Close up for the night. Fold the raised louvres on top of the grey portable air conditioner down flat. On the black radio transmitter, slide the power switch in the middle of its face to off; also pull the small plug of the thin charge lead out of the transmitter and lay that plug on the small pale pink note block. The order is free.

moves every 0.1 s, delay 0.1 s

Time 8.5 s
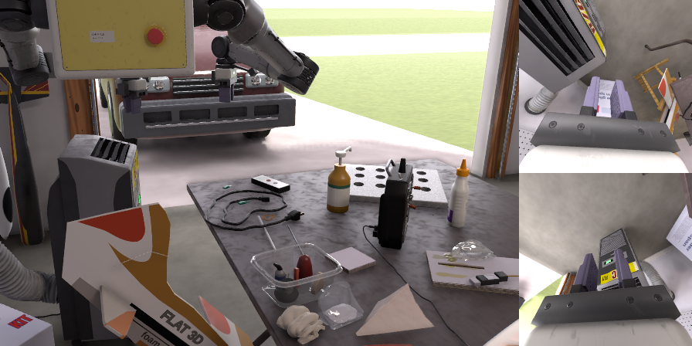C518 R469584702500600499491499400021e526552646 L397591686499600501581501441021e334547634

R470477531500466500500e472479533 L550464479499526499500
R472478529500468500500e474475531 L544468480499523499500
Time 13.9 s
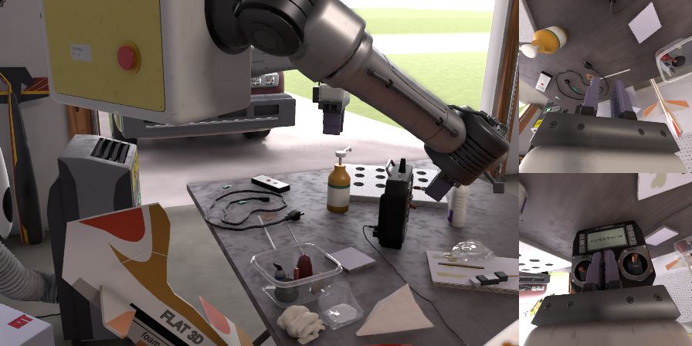C518 R600610532454587517465500406005e582557453 L541574540500600500466500406021e468539574

hold
R496504501
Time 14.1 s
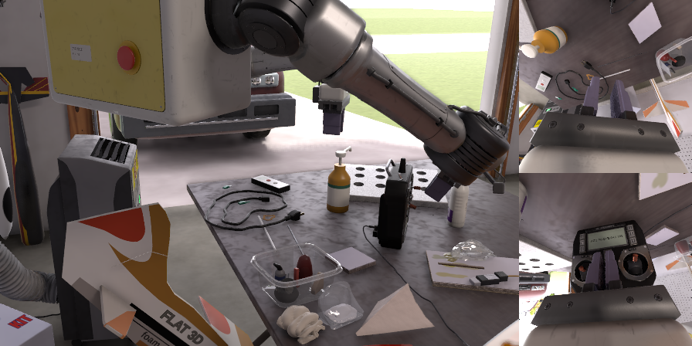C518 R600610532454587517465500406005e582557453 L541574540500600500466500406021e468539574

R492509503
R488512504 L500500500
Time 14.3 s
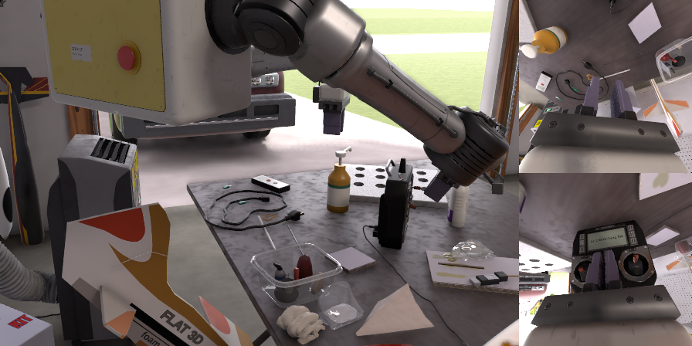C518 R599611532454587517465500406005e582557453 L542574540500600500466500406021e468539574

R486511505
R487509505
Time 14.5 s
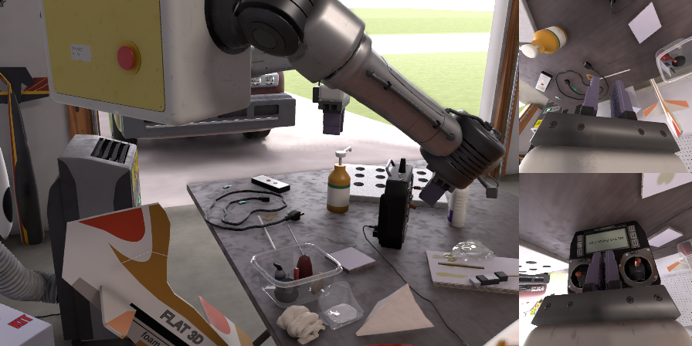C518 R596613533454587517465500406005e581559453 L541574540500600500466500406021e468539574

R489506504
R493506503
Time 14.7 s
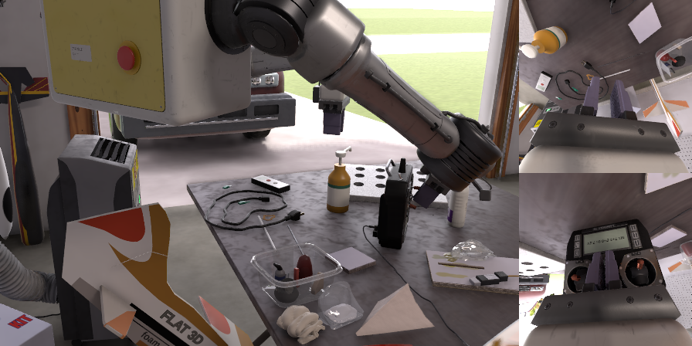C518 R593615534454587517465500406005e580560454 L542574540500600500466500406021e468539574

R495507502
R497509501
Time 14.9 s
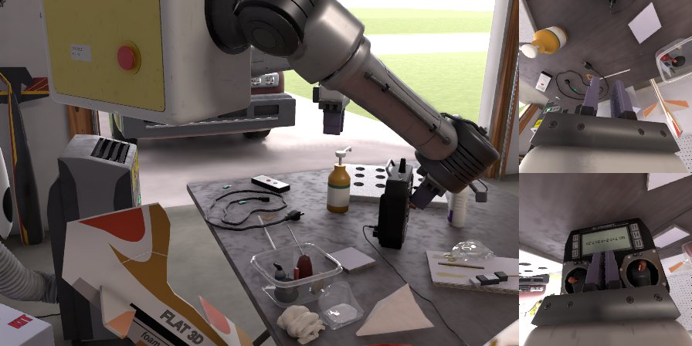C518 R592617535454587517465500406005e579561454 L542574540500600500466500406021e468539574

R498510501
R497513501
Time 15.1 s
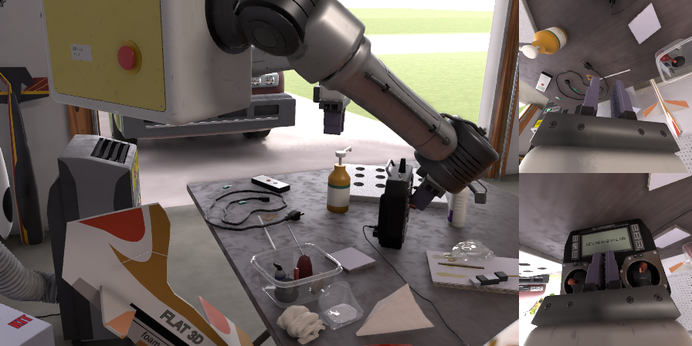C518 R592617535454587517465500406005e579561454 L542574540500600500466500406021e468539574

R495515501
hold
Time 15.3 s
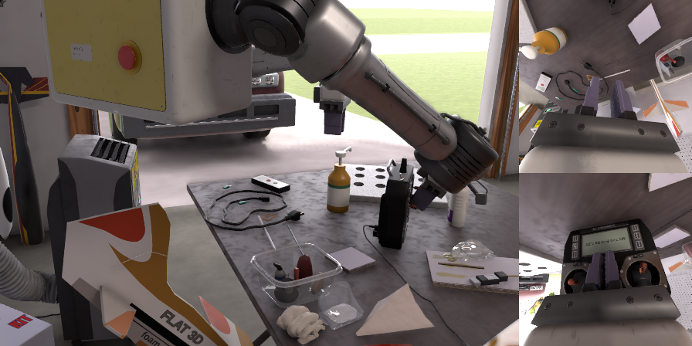C518 R592617535453587518465500406005e579561455 L542574540500600500466500406021e468539574

hold
hold
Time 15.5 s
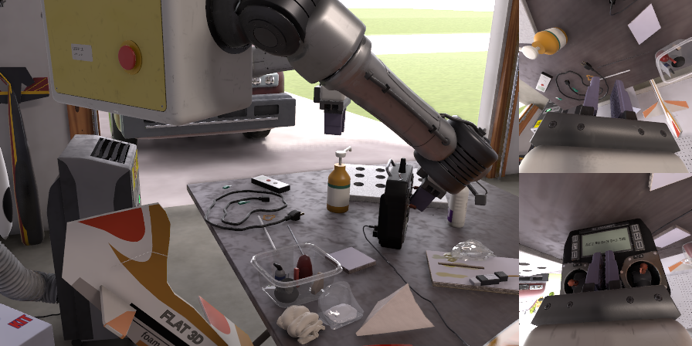C518 R592617535453586518465500406005e579562455 L542574540500600500466500406021e468539574

hold
R495516502
R494517502
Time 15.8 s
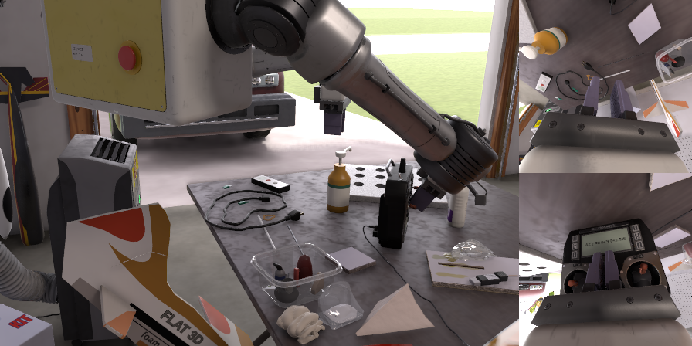C518 R592617535452586518465500406005e579562455 L542574540500600500466500406021e468539574

R493518502
R492518502
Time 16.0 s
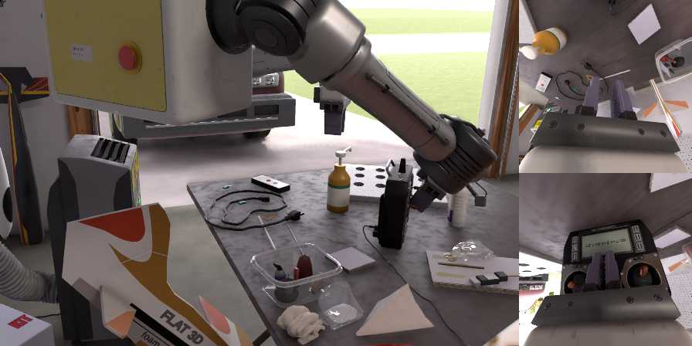C518 R592618535452586518465500406005e578562455 L542574540500600500466500406021e468539574

hold
hold
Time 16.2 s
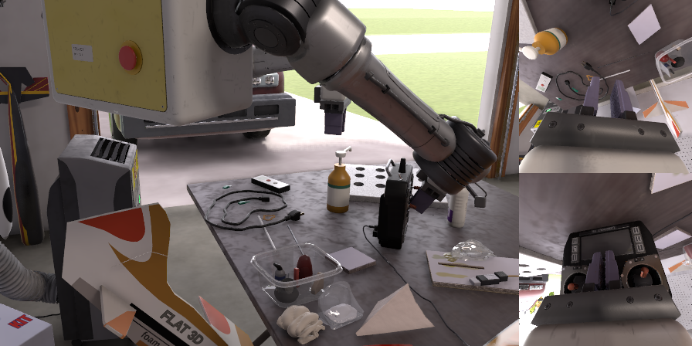C518 R592618535453586518465500406005e578562455 L542574540500600500466500406021e468539574

hold
R492516503
R491517503
R491518503
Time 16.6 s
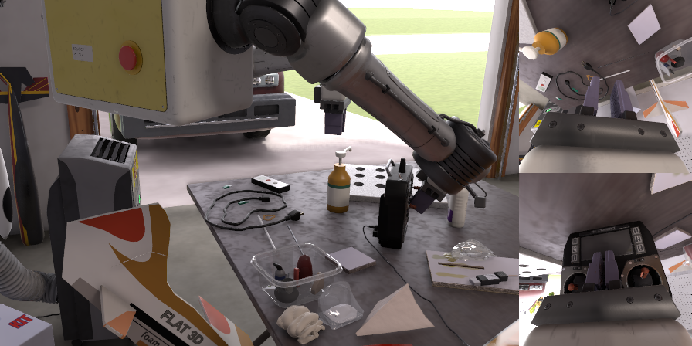C518 R592619535453586518465500406005e578562455 L542574540500600500466500406021e468539574

R490518503
hold
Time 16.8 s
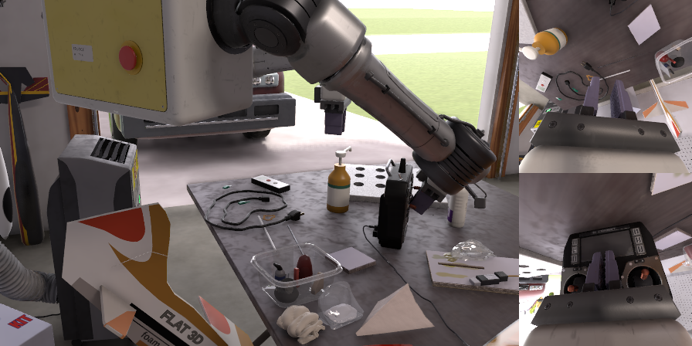C518 R592619535453586518465500406005e578562455 L543574540500600500466500406021e468539574

hold
R493512502
R497507501
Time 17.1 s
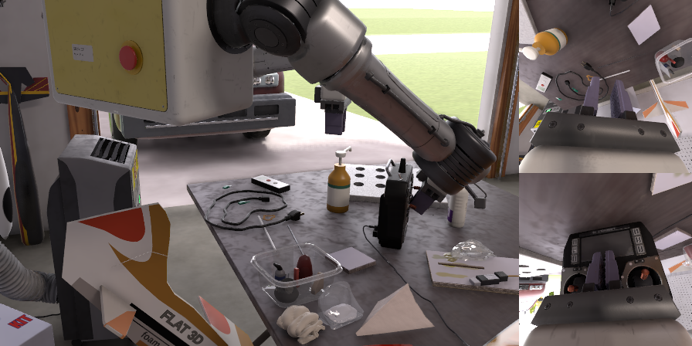C518 R592619535452586518465500406005e578562455 L543574540500600500466500406021e468539574

R505499498
R512491495499500497500
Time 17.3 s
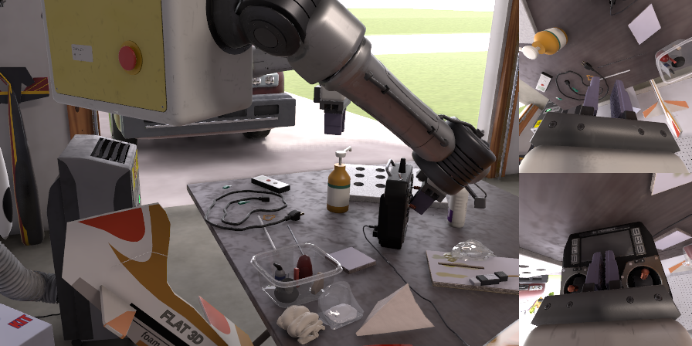C518 R592619535453586517465500406005e578562455 L542574540500600500466500406021e468539574

R517479492498500495500
R516469491498500493500 L502501500
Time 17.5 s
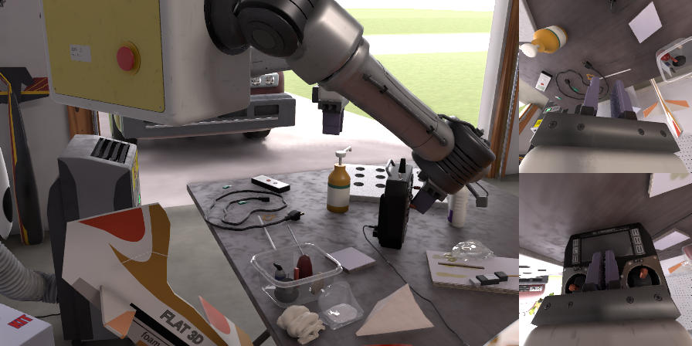C518 R593618534454587517466500406005e579561455 L541574540500600500466500406021e468539574

R506462491496501488500 L502506500499500498500
R494458492494500484500 L503513499499500496500
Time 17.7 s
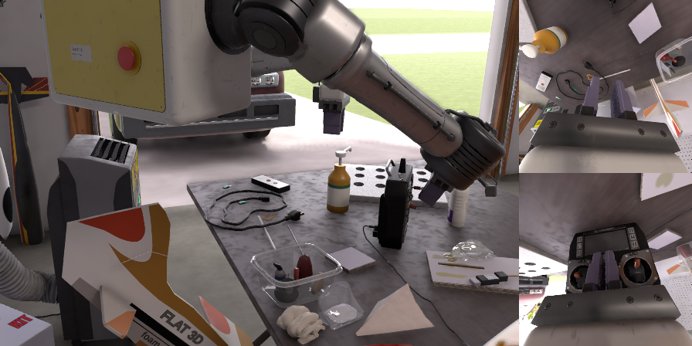C518 R597611532458590515465500406005e582558452 L542574540500600500466500406021e468539574

R484459494493500483500 L506523497498500493500
R478464497493500483500e510484493 L510533497496501490500
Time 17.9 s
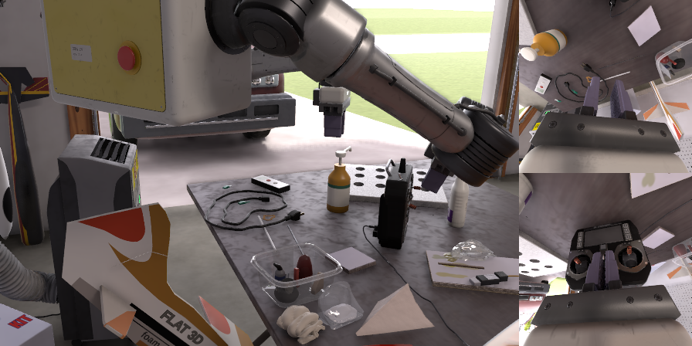C518 R596600530472595511465500406005e586554447 L543577540504600499466501406021e466543573

R472470499494500483500e507488501 L512542496495501487500
R470477501494500484500 L513547496495500485500
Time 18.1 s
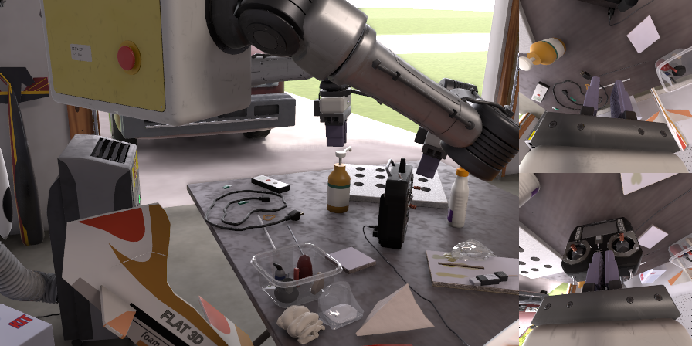C518 R591592530485599506465500406005e588551446 L545585539512599496465500406021e464548572

R475495502495500488500 L514549495494500485500
R484512503497500494500 L515548495494500485500
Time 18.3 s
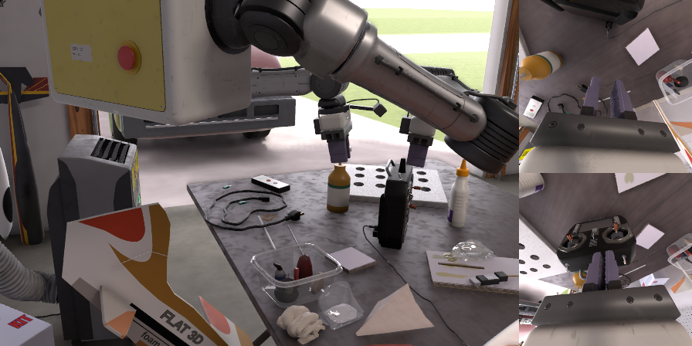C518 R586589530494600503465500406005e588550447 L547593538520598493466500406021e462551571

R492520502499500498500 L516548495495500485500
R497520501 L516547494496500486500
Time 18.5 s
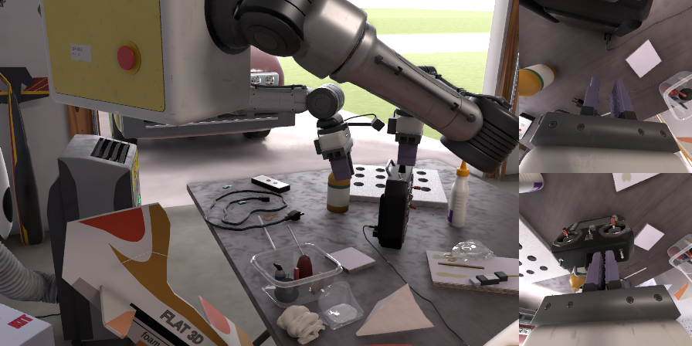C518 R582592531500600500465500406005e586552449 L551605537533594487465499406021e458561566

R498517500 L516543494496500488500
R499513500 L514537495496500490500
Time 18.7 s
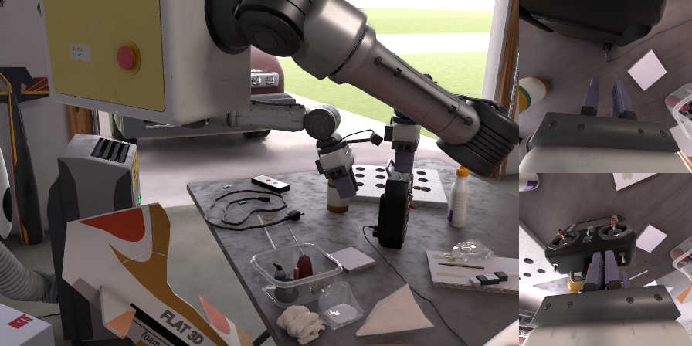C518 R581596531500600500465500406005e585554449 L555615536541590485465500406021e457566562

R501510500 L510527497498500492500
R500512500 L506516498499500495500
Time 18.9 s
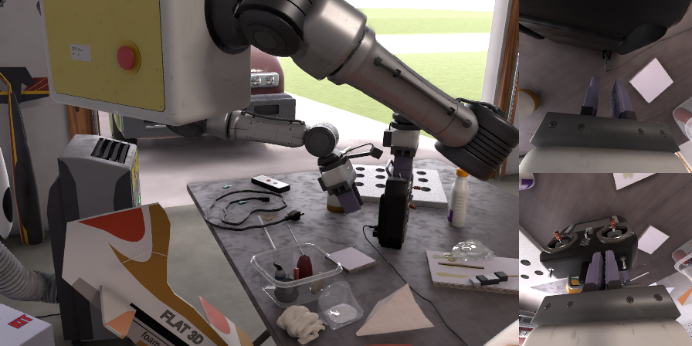C518 R581597531500600501465500406005e585554449 L557623535547587482465500406021e457569558

R499513499 L502507499
hold
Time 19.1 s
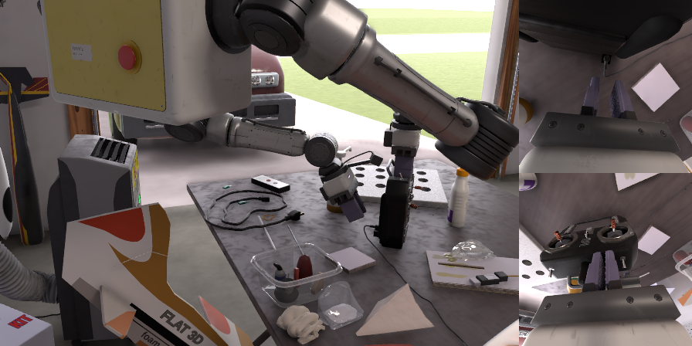C518 R581597531500600501465501406006e585554449 L559625535549585482465500406021e457569558

L498501500
hold
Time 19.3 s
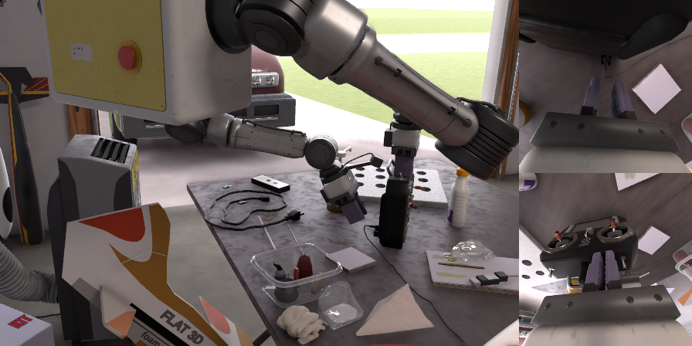C518 R581597531500600500465500406006e585554449 L559625534550585482465500406021e457569557

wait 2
L498500500
L497500500
hold
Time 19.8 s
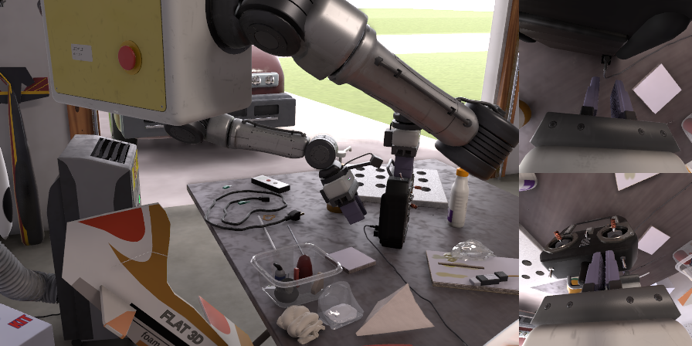C518 R581597531500600500465500406006e585554449 L559625535550585482465500406021e457570557

hold
hold
L502504499500500500496
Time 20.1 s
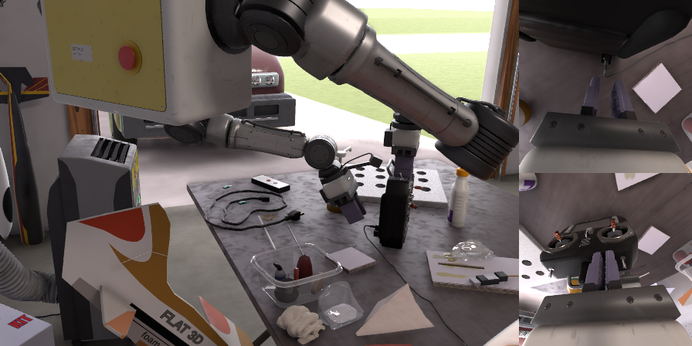C518 R581597531500600500465500406006e585554449 L558625535550585482465500406021e456570557

L506507498
L510509497
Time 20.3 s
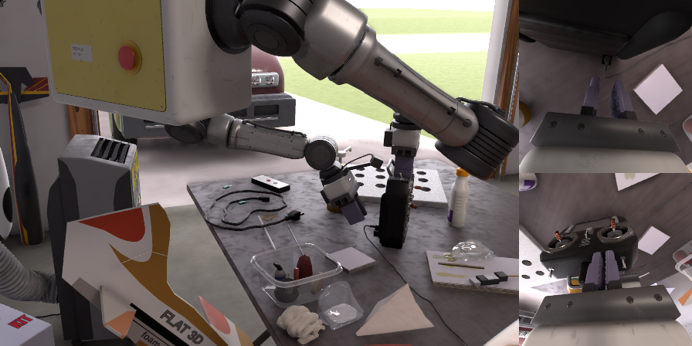C518 R581597531500600500465500406006e585554449 L559626534550585482465500406021e457570557

L511510497
L510509497
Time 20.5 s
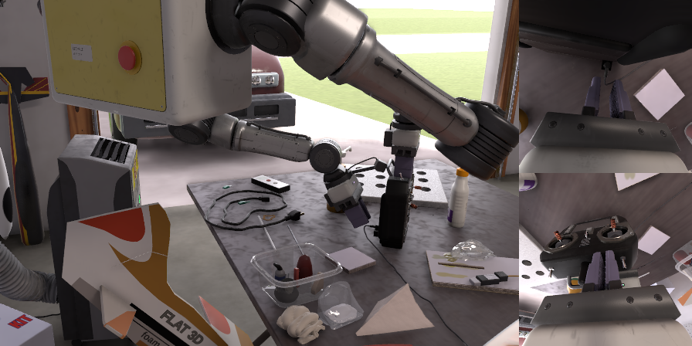C518 R581597531500600500465500406006e585554449 L563629534550585482465500406017e461569553

L507507497
L505506498
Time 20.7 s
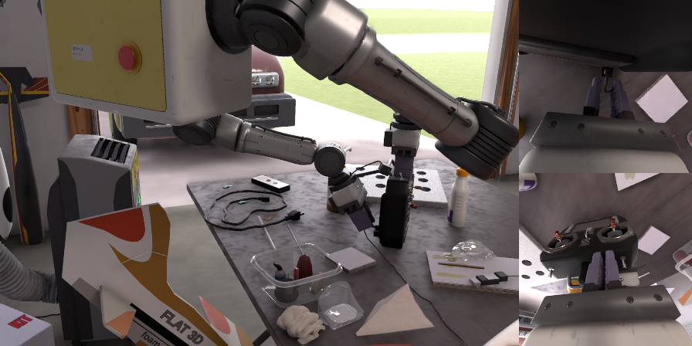C518 R582597531500600500465500406006e585554450 L565630533550585482465500406017e463569551

L503505498
hold
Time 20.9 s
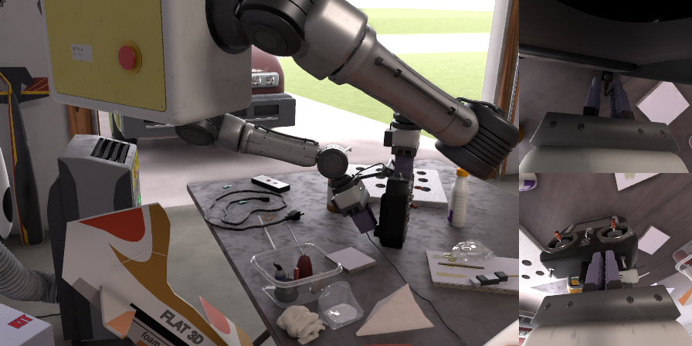C518 R582597531500600500465500406006e585554449 L566631533550585482465500406017e465569550

L499501499
hold
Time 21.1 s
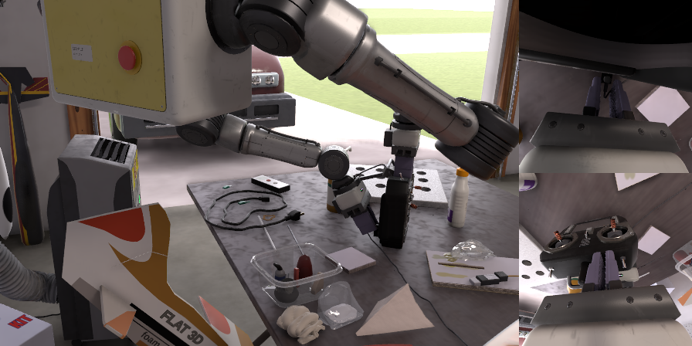C518 R582597531500600500465500406006e585554449 L566631533550585482465500406017e465569550

L498501500500500500483
hold
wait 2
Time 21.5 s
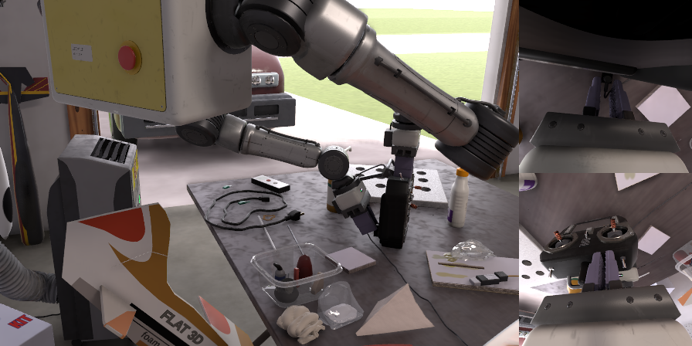C518 R582597531500600500465500406006e585554449 L566631533550585482465500406013e465569550

hold
hold
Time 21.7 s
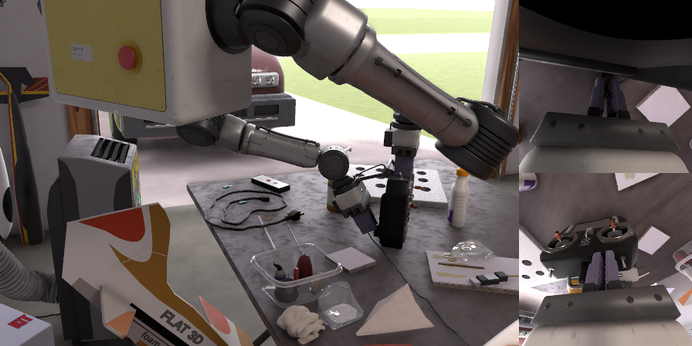C518 R582597531500600500465500406006e585554449 L566631533550585482465500406008e465569550

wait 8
L499497500
L499493500
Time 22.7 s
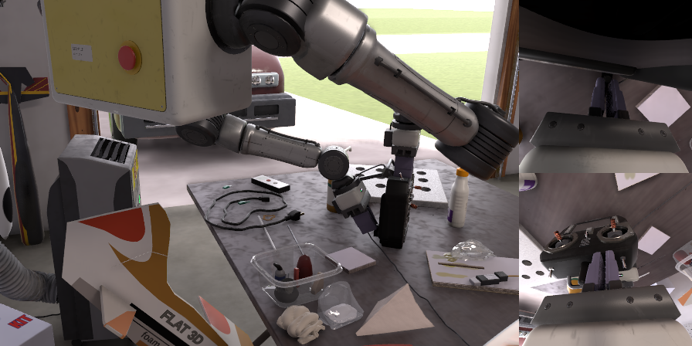C518 R582597531500600500465500406006e585554450 L566631533550585482465500406007e465569550

L499489500
L499485499e498495510
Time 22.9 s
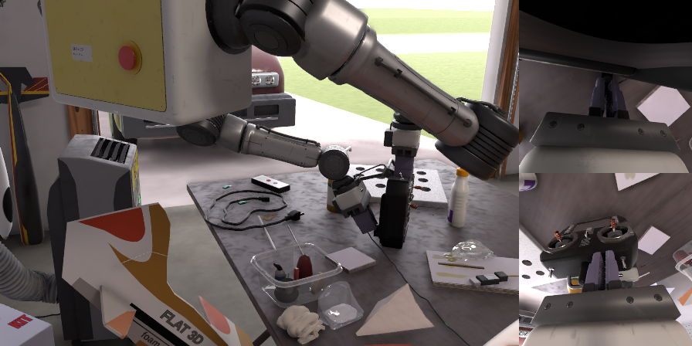C518 R582597531500600501465500406006e585554449 L566631533549585482465500406007e465569550

L501481498
L504478498
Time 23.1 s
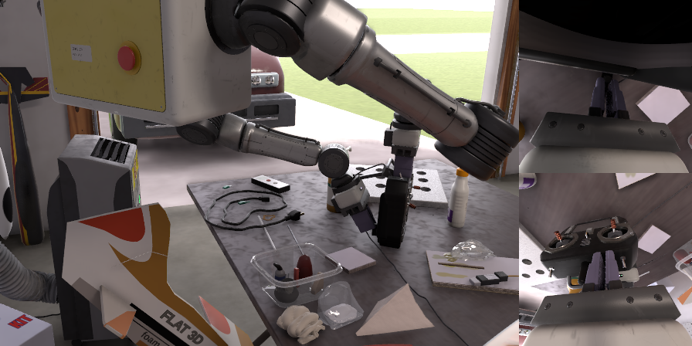C518 R581597531499600501465501406006e585554449 L564631533547587483466500406007e465568552

L506476497
L507475497
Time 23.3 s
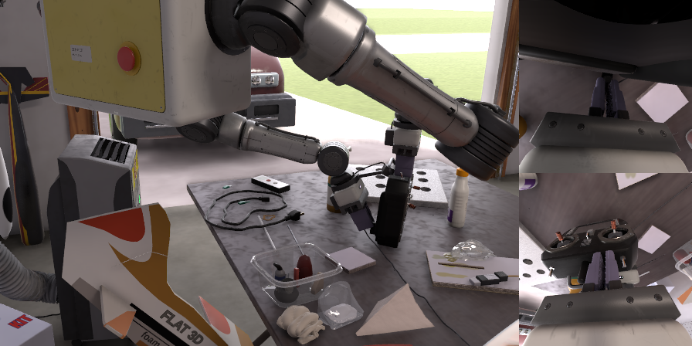C518 R582596531499600501465501406005e585554449 L564630533545588483466500406007e465568552

L507478497
R498513498499500499500
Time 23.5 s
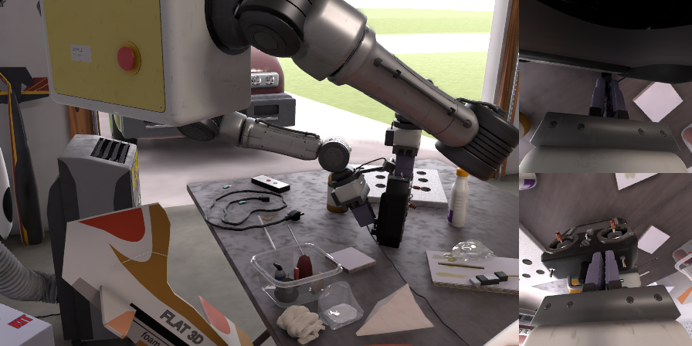C518 R582597531499600501465500406005e585554449 L567623532550585482465501406006e464566554

L496503499499500500500
hold
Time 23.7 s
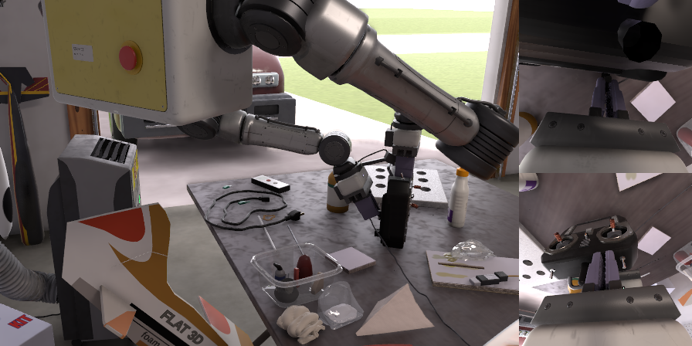C518 R582597532500600500465501406005e585554450 L566623533550585482465500406006e464567554

hold
hold
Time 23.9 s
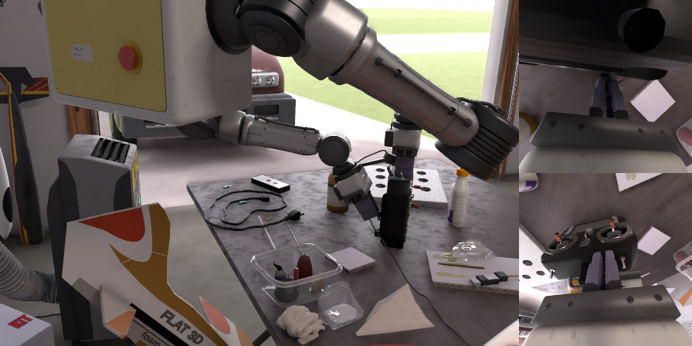C518 R582597532500600500465500406005e585554450 L566623533550585481465500406006e464567554

hold
L497502499
L496502498
hold
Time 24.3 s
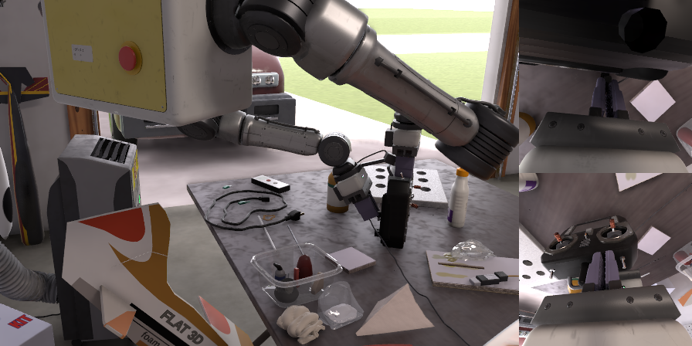C518 R582597532500600500465500406005e585554450 L566623533550585481465500406006e464567554

hold
L498501500
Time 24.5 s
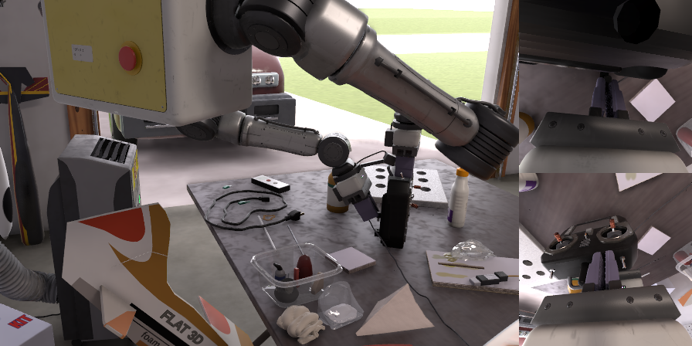C518 R582597532500600500465500406005e585554450 L566623533550585481465500406006e464567554

hold
R496510497 L495500500500500501500
R496504497 L489500502501500502500
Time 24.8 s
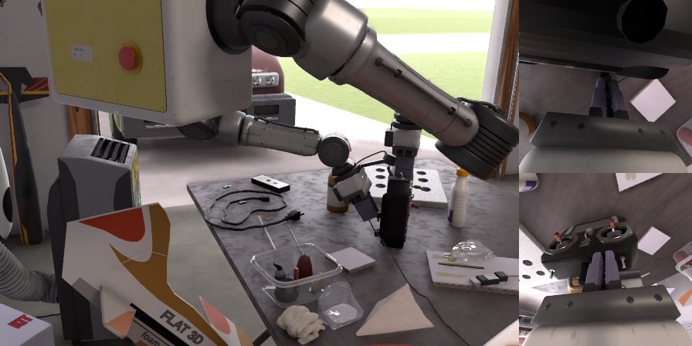C518 R582597532500600500465500406005e585554450 L566623533550585481465500406006e463567554

R496494498 L482500500502500505500
R497481500 L475501493503500508500
